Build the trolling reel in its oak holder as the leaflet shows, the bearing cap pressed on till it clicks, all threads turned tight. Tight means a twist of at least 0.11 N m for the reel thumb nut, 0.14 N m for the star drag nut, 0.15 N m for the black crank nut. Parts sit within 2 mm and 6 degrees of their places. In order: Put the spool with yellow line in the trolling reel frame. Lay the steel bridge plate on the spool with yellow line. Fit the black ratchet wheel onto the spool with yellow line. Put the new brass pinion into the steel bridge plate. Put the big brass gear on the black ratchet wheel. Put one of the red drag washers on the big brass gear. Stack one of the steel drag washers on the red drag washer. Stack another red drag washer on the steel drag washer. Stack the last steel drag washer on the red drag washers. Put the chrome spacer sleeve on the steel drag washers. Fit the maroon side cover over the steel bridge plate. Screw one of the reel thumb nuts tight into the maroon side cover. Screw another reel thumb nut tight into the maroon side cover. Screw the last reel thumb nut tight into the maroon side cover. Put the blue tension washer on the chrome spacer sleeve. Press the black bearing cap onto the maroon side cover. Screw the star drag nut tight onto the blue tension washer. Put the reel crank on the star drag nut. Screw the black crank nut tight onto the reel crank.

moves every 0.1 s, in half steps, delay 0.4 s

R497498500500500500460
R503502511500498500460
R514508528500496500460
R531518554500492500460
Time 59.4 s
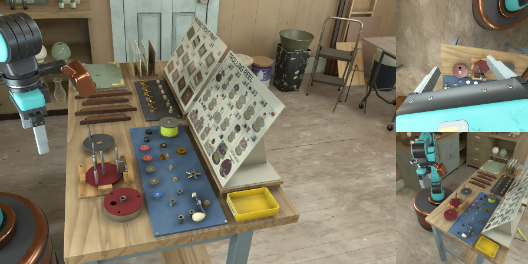C533 R412617421500600500440500580110

R546528578500490500462
R558536598500486500500
R565540611501484499500
R569542615501480499500
R570542616501478499500
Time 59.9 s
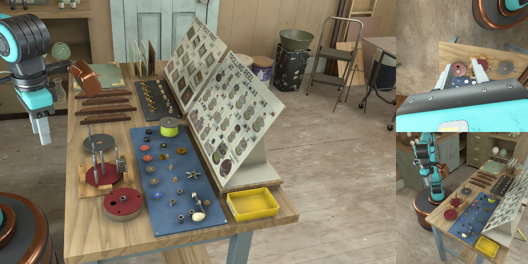C533 R415620426500600500438500578034

R570542616501476499500
R570542616501476499500
R567542616501476499500
R569540615501476499500
R569542618501474499500
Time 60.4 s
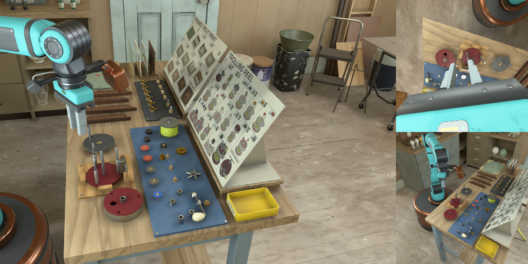C533 R429628449499600499428500570028

R570542616501472499500
R570542616501472499500
R570542616501472499500
R570540616501472499500
R570542616501472499500
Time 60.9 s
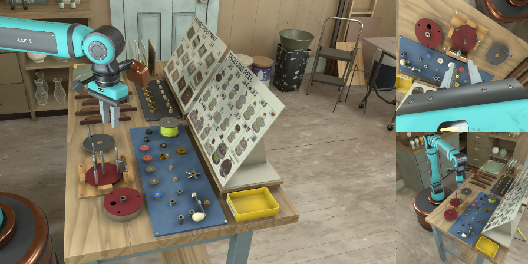C533 R444638473499600499417500556028

R569542615501470499500
R569544615501470499500
R569542615501470499500
R570544616501470499500
R569544612503470500500
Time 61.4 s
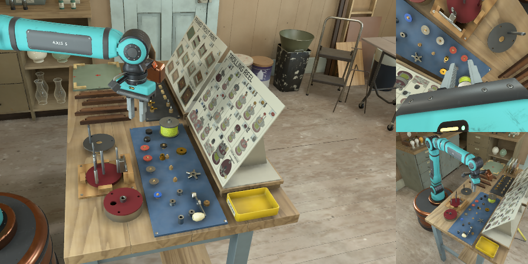C533 R459647497500600499407500538028

R565544608503472500500
R555538592501476499500
R542530571501482499500
R525518545501488499500
R511508523
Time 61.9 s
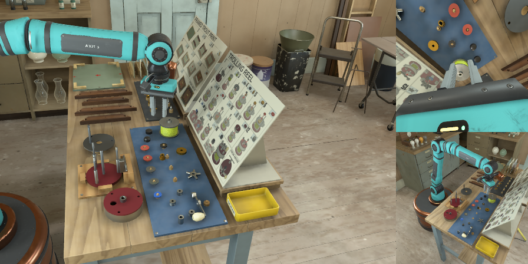C533 R474657521500600499401500516028

hold
hold
R497496500500500500500
hold
R497500500
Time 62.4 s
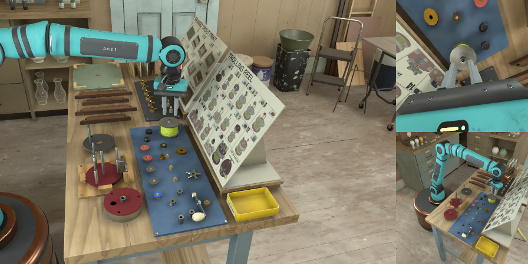C533 R481663533500600500400500506028

R496510501
R493522501
R492530503
R494532503
R496528501
R497524500
R497514500
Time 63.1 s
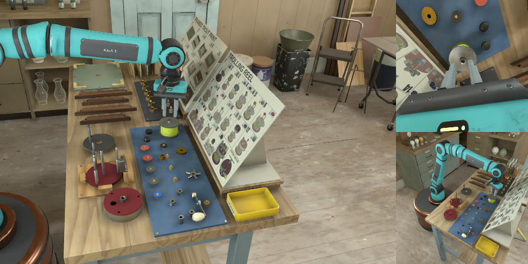C533 R481665533500600500400500506028

hold
hold
hold
hold
hold
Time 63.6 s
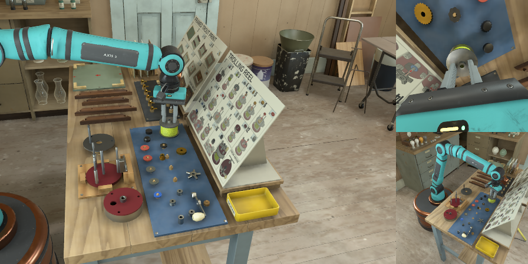C533 R480671534500600500400500506028

R496496501
R496494501
hold
hold
hold
R497498500500500500472
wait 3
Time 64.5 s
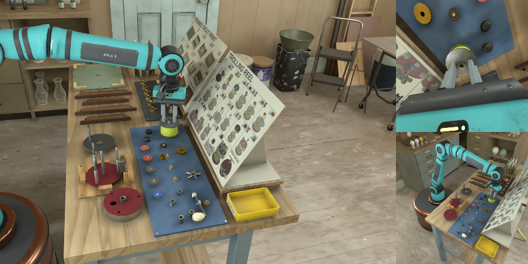C533 R480671534500600500400500506028

hold
R497488500
R496472499
R489452489
R479436473
R462428450
R449428429500498500500
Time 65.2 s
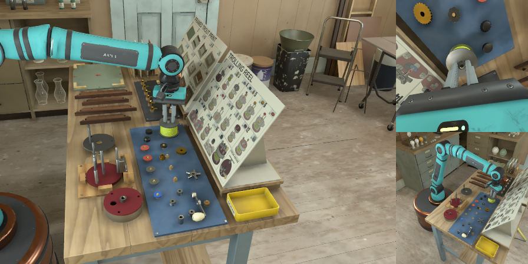C533 R480670534500600500400500506017

R437430413
R431434405
R430440404
R430444401
R428450399499498499500
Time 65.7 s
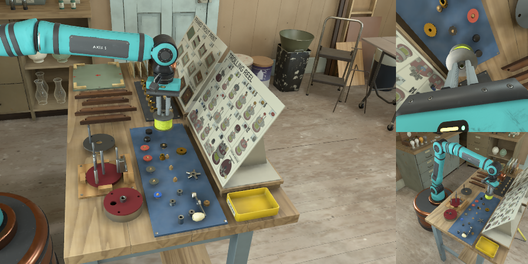C533 R474658525500600500400500505017

R427452398
R424456395
R424458395499500501500
R426464394
R426470394499498501500
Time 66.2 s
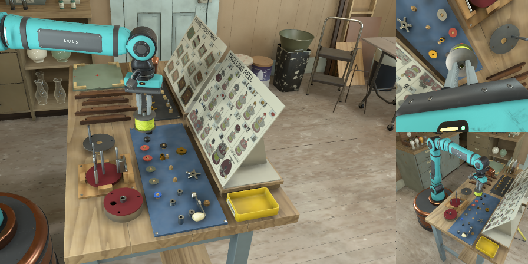C533 R462647506500600501400500504017

R427478395
R428486399
R438496415
R452504435
R469508460
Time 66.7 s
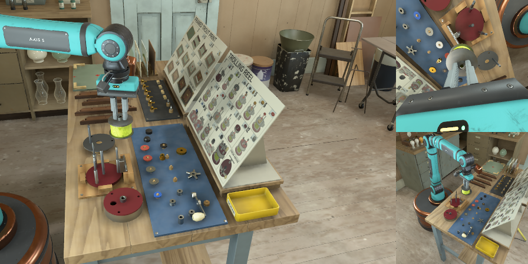C533 R445639482500600501400500503017

hold
hold
hold
R497498500
R497508500
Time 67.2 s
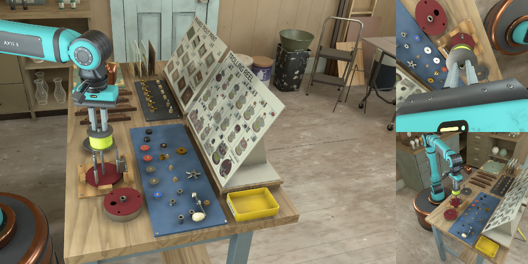C533 R435640467500600500400500503017

R497516503
R497522503
R497520503
R497518500
R497520500
R497532500
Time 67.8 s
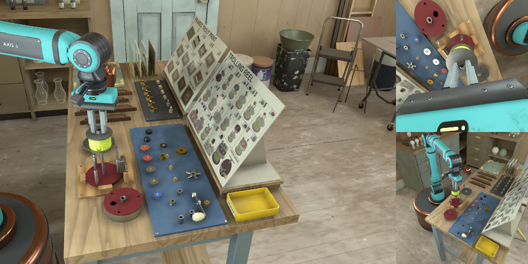C533 R434642467500600500400500503017

R497546500
R497560500
R497568500
R497570500
R497568500
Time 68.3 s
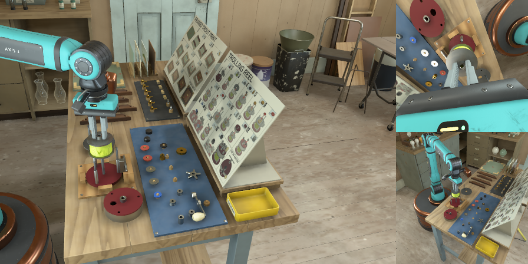C533 R435647467500600500400500503017

R497556500
R497542500
R496522501
hold
hold
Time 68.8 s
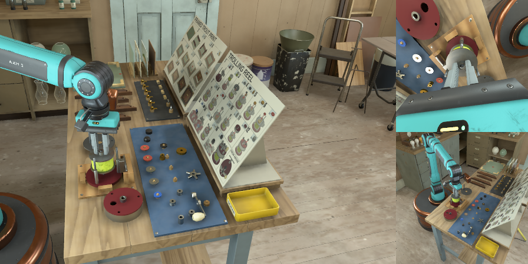C533 R435661467500600500400500503017

R497496500
hold
hold
R497498500500500500510
R497498500500500500509
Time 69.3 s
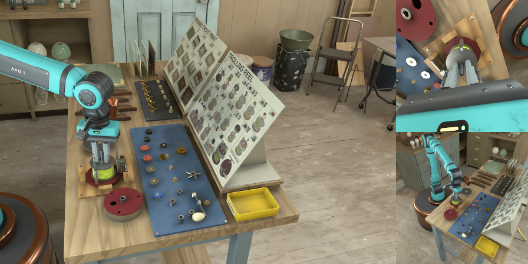C533 R434668467500600500400500503017

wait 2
R499486501
R499468501
R497444503
R496428501500504500500
R491426511500512500500
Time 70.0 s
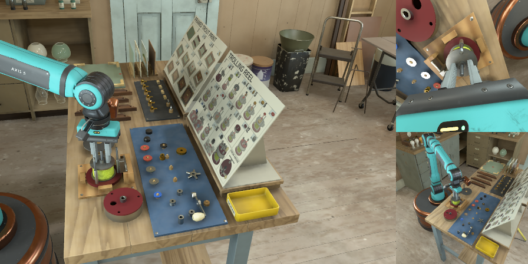C533 R434668467500600500400500503026

R483440528500524500500
R473460552500534500492
R461478572500542500500
R454490587499546499500
R449500596500546500500
